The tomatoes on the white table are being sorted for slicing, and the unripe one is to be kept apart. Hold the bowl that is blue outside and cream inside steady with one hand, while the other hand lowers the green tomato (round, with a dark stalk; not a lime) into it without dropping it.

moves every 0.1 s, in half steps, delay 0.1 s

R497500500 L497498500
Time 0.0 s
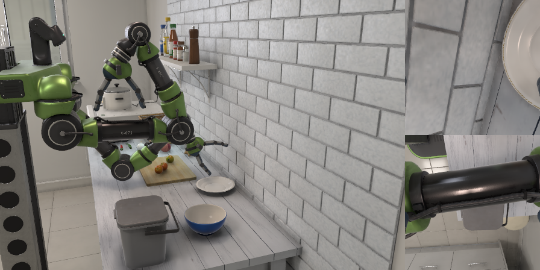C516 R432561541500600500595500533126t500425646i512574647m488574647e476585558 L515644641584554507450581471126t500575645i512426647m488426647e408651635

R497496500 L497496500
R497488500e500492500 L497488500e501488502
R497476500e500480500 L500474500e501476502
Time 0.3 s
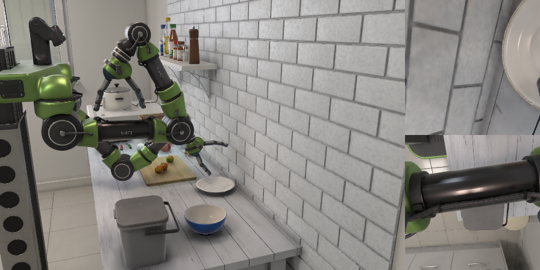C516 R432561541500600500595500533126t500425646i512574647m488574647e476585558 L515644641584554507450581471126t500575645i512426647m488426647e408651635

R497462500e500468500 L500460500e501460502
R497452500e500456500 L497450500e503452500
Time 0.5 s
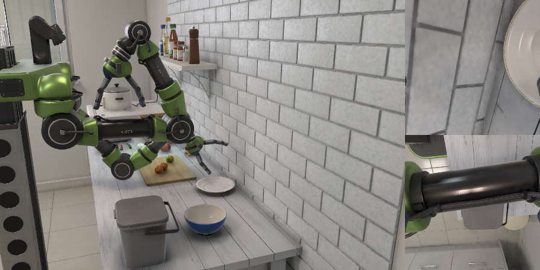C516 R432559541500600500595500533126t500425646i512574647m488574647e476583558 L515642641584554507450581471126t500575645i512426647m488426647e408649635

R497440500e500446500 L497442500e506446501
R497438500e500442500 L497438500e506446501
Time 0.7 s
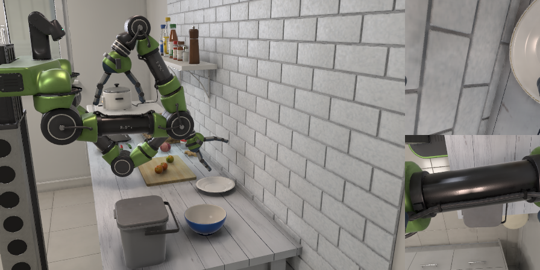C516 R432555541500600500595500533126t500425646i512574647m488574647e476579558 L515638641584554507450581471126t500575645i512426647m488426647e409645635

R497442500e500446500 L497442500e506446501
R497448500e500452500 L497446500e503448500
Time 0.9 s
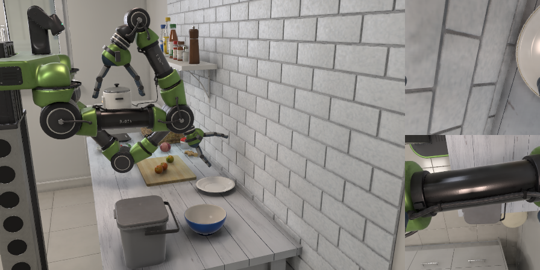C516 R432549541500600500595500533126t500425646i512574647m488574647e476573558 L515633641584554507450581471126t500575645i512426647m488426647e409640635

R497450500e500454500 L497448500e501448502
R497450500e500454500 L497448500e501448502
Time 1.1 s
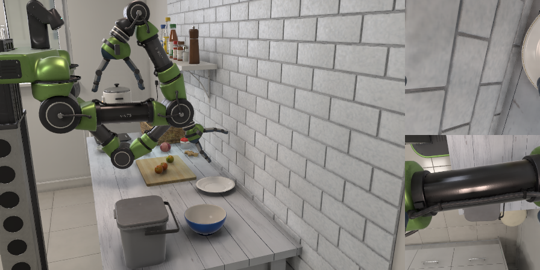C516 R432544541500600500595500533126t500425646i512574647m488574647e476568558 L515628641584554507450581471126t500575645i512426647m488426647e409636635

R497452500e500456500 L497450500e500450500
R497450500e500456500 L497450500e501450502
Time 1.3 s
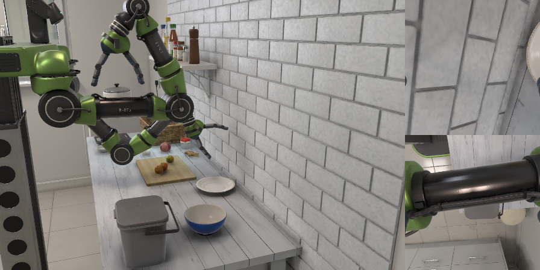C516 R432540541500600500595500533126t500425646i512574647m488574647e476564558 L515623641584554507450581471126t500575645i512426647m488426647e409631635

R497452500e500456500 L500452500e500450500
R497450500e500456500 L500450500e501448502
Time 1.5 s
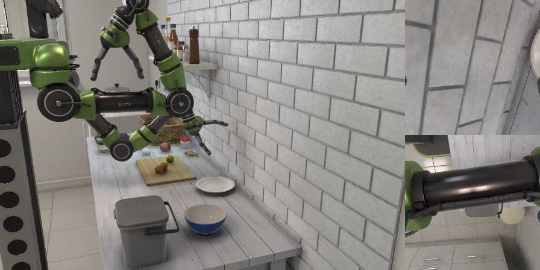C516 R432534541500600500595500533126t500425646i512574647m488574647e476557558 L515618641584554507450581471126t500575645i512426647m488426647e409624635

R497448500e500452500 L498446501e503448500
R497450500e500454500 L497450500e501450502
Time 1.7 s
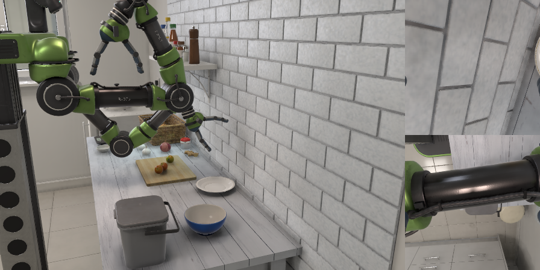C516 R432531541500600500595500533126t500425646i512574647m488574647e476555558 L515614641584554507450581471126t500575645i512426647m488426647e409622635

R497450500e500454500 L497448500e501450502
R497450500e500454500 L497450500e500450500
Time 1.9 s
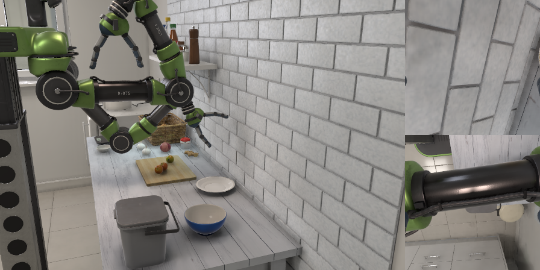C516 R432526541500600500595500533126t500425646i512574647m488574647e476550558 L515610641584554507450581471126t500575645i512426647m488426647e409618635

R497450500e500456500 L497450500e500450500
R497450500e500454500 L497450500e501450502
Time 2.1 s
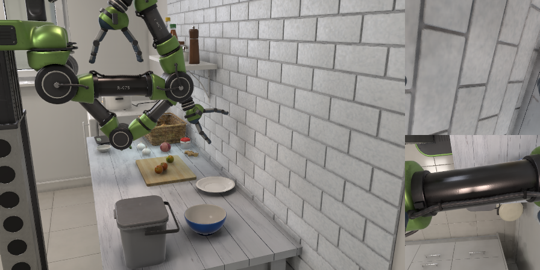C516 R432522541500600500595500533126t500425646i512574647m488574647e476546558 L515605641584554507450581471126t500575645i512426647m488426647e409613635

R497452500e500456500 L497450500e501450502
R497456500e500462500 L497454500e500452500
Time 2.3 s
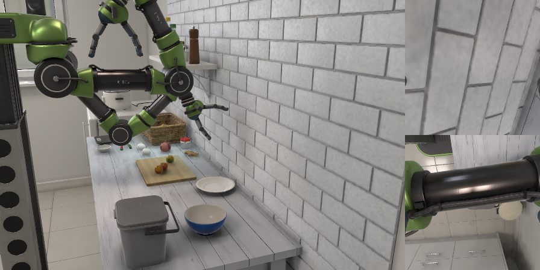C516 R432517541500600500595500533126t500425646i512574647m488574647e476542558 L515601641584554507450581471126t500575645i512426647m488426647e409609635

R497466500e497472500 L497466500e496456501
R497480500 L497480500e496472501
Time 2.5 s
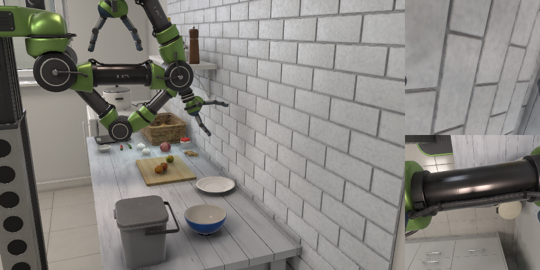C516 R432513541500600500595500533126t500425646i512574647m488574647e476537558 L515596641584554507450581471126t500575645i512426647m488426647e409604635

hold
hold
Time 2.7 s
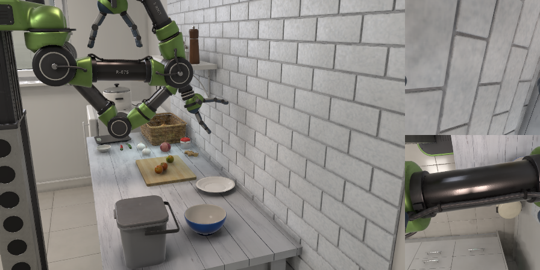C516 R432511541500600500595500533126t500425646i512574647m488574647e476535558 L515594641584554507450581471126t500575645i512426647m488426647e408601635

L500496500
hold
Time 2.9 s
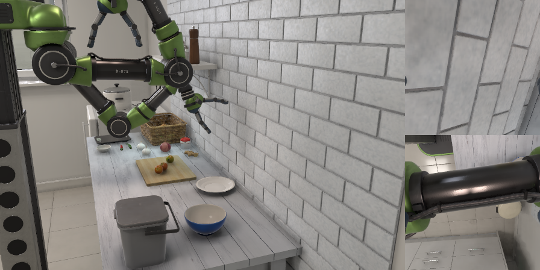C516 R432511541500600500595500533126t500425646i512574647m488574647e476535558 L515594641584554507450581471126t500575645i512426647m488426647e408601635

hold
hold
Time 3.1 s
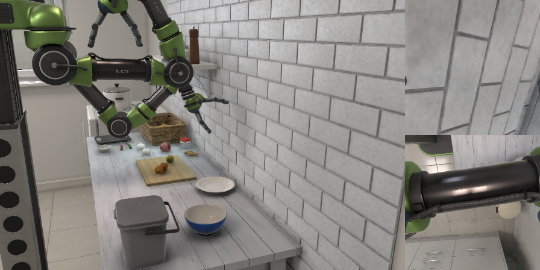C516 R432511541500600500595500532126t500425646i512574647m488574647e476535558 L515594641584554507450581471126t500575645i512426647m488426647e408601635

R501502494497494502500t500502500i500499500m500499500 L493504500503502500500t500497500i500501500m500501500
R508508487492488506500t500508503i500494502m500494502 L487510502506504501500t500492503i500506502m500506502
R517518477487480510500t500503500i500497500m500497500 L480520503511506502500t500497500i500503500m500503500
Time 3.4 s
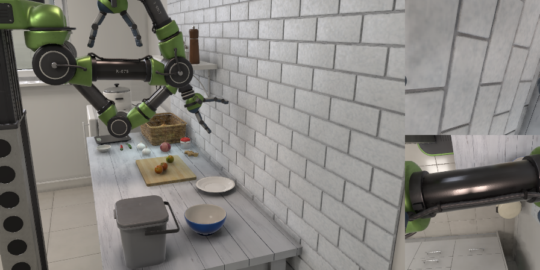C516 R432511541500600500594501533126t500425646i512573647m488573647e476536558 L515594641584554507449581472126t500575646i512426647m488426647e408601635

R524526469481474512500t500508499i500492499m500492499 L475526507516508501500t500492500i500508500m500508500
R533536460476466515500t500508499i500493500m500493500 L467534510520510503500t500492498i500510499m500510499
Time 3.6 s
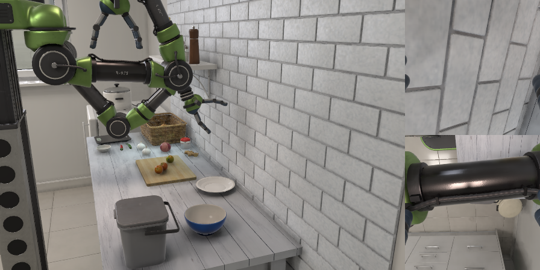C516 R434512539497600496592505538123t500430647i512570648m488570648e476539557 L513596642584554507449582475123t500570647i512430648m488430648e407602634

R541544454473460518500t500507501i500495501m500495501 L459538516521512504500t500495501i500504501m500504501
R545550451473456521500t500501500i500499500m500499500 L456540521522516506500t500500499i500500499m500500499
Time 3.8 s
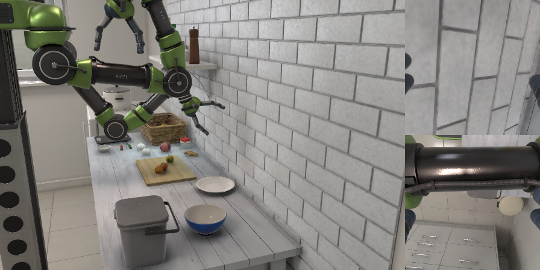C516 R438516534492599487586514549112t500436646i512564647m488564647e473550557 L510600643583555508447583483110t500564646i512437647m488437647e402605634

R550554450473456521500t500507499i500493499m500493499 L454542525522516506500t500494499i500506499m500506499
R554558449473454521500t500508499i500491499m500491499 L453542528522518509500t500491499i500510499m500510499
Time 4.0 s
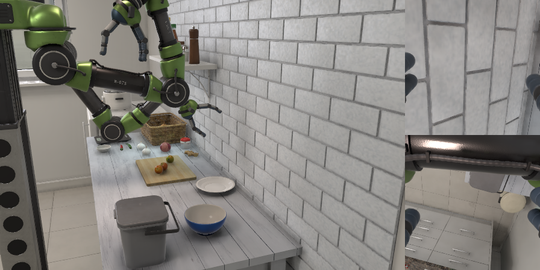C516 R441520531489597479580521557110t500437647i512564648m488564648e472554557 L507603644583556507445583489111t500564646i512436647m488436647e400607634

R559564448475452519500t500509499i500491499m500491499 L452542529522518509500t500489500i500511500m500511500
R563570447477452520500t500510500i500489500m500489500 L451540535521520511500t500491500
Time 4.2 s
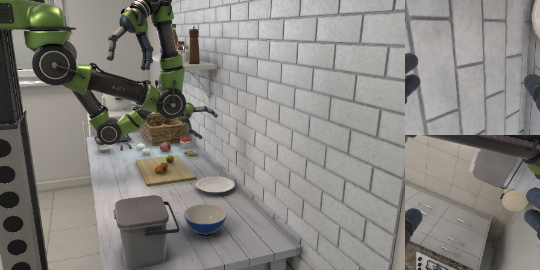C516 R447526525485593467566534567097t500443646i512557647m488557647e467568555 L502608647582557506442582500097t500558645i512443647m488443647e394610634

R569578448477452520500t500506500i500496500m500496500 L451542537521520511500t500491501i500507501m500507501
R575584450480450520500t500502500i500498500m500498500 L447540540522520513500t500498500i500503500m500503500
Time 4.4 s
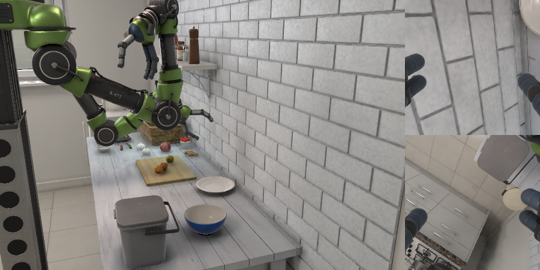C516 R452531521485591461557540572090t500446646i512553647m488553647e464573553 L499611649580559505441580507090t500554646i512447647m488447647e392610634

R581592451483448520500t500507500i500492500m500492500 L445540544524520515500t500493500i500510500m500510500
R585598456490450520500t500511500i500488500m500488500 L445540547522522516500t500490499i500511499m500511499
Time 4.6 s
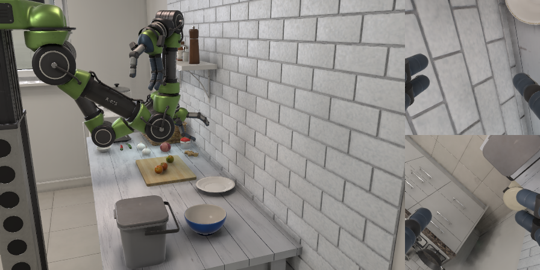C516 R459539517485587453543549576084t500450646i512551647m488551647e458583550 L494615653578562504438577516082t500549646i512450647m488450647e389612635

R587604459495452519500t500511500 L448538547522522519500i500511500m500511500
R587608466500456520500t500510500i500489500m500489500 L451534547520522520500t500491499i500506499m500506499
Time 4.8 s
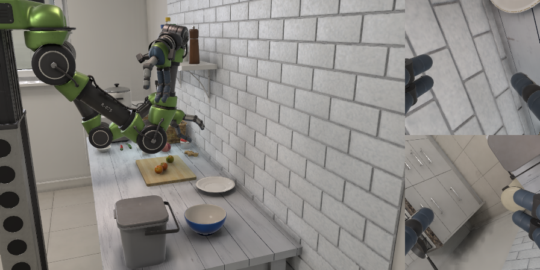C516 R467547512487584447527554580074t500454646i512545647m488545647e452591546 L489619657575566503436572526073t500546646i512455647m488455647e386613635

R588610471505460519500t500507499i500494499m500494499 L452534546519522521500t500498500i500503500m500503500
R586612478512464519500t500503500i500497500m500497500 L452532546517522522500t500492499i500506499m500506499
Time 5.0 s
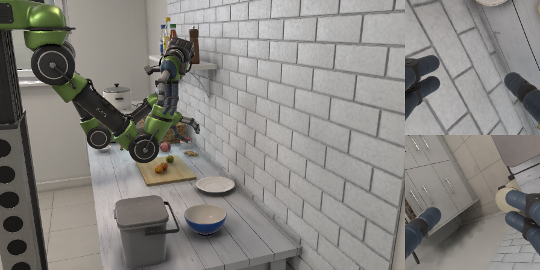C516 R475557509488583445512556582062t500461646i512539647m488539647e446597542 L485622661572570502434567535062t500540645i512460647m488460647e383614636

R584616482516468518500t500508500i500492500m500492500 L455530547517522522500t500501500i500501500m500501500
R578620486522470519500t500505500i500490500m500490500 L458528547515522524500
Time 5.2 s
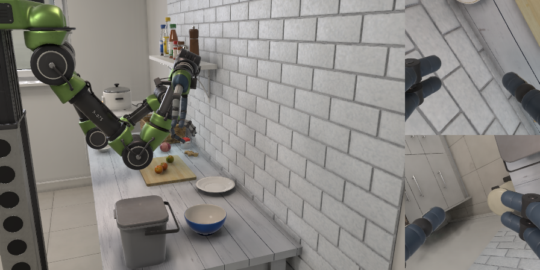C516 R483567507489583446499554584055t500464645i512536646m488536646e442601539 L481625665567574501433560543059t500538645i512462646m488462646e382614636

R574622492526474518500t500508500i500488500m500488500 L458528547515522524500t500504501i500498501m500498501
R570624497532476519500t500504499i500498499m500498499 L459528549515522526500
